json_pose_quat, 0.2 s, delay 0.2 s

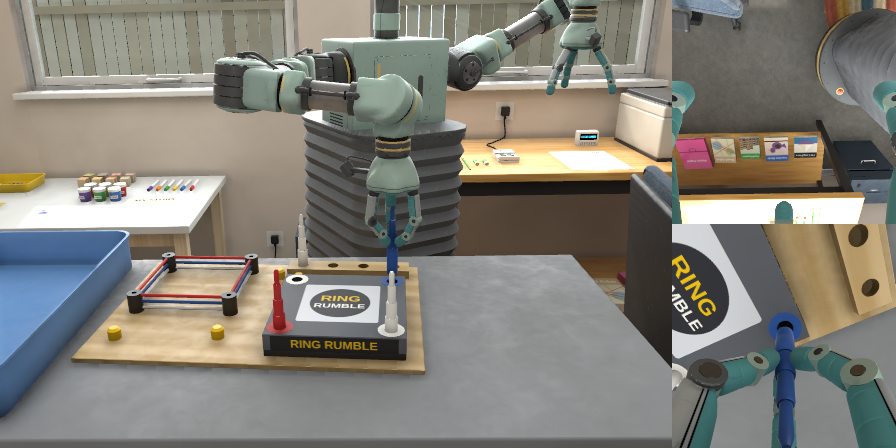R 502 -261 137, 0 0 -100, -3 100 0, 11, tips 0 -12 147, 13 7 146, -11 7 147. L 300 394 328, 0 -1 -100, 0 -100 1, 142, tips 0 82 147, 71 -41 147, -71 -41 147. Base. Camera 1346 -809 528, -83 43 -34, 47 88 -2
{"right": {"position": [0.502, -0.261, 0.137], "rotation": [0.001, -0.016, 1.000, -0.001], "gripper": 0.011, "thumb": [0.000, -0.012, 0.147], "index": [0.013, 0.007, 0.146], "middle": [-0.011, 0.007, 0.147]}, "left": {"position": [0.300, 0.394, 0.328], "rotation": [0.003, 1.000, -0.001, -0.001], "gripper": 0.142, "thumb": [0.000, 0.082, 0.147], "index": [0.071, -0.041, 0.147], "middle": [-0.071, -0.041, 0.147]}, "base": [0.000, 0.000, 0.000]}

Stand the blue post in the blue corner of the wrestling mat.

{"right": {"position": [0.504, -0.260, 0.103], "gripper": 0.000, "thumb": [0.000, -0.004, 0.142], "index": [0.002, 0.001, 0.140], "middle": [0.001, 0.000, 0.141]}}
